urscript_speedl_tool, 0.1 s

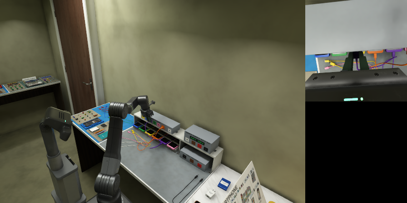R -20 844 1400, 20 96 21, 72 0 -70, 15. Base. Camera 1013, 0 43 90, 100 -1 0

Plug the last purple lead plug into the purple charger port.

speedl(in_tool([0.001, 0.001, 0.004, 0.00, 0.00, 0.00]), a=5)
rq_move(186)
set_base([0.000, 0.000, 0.00])
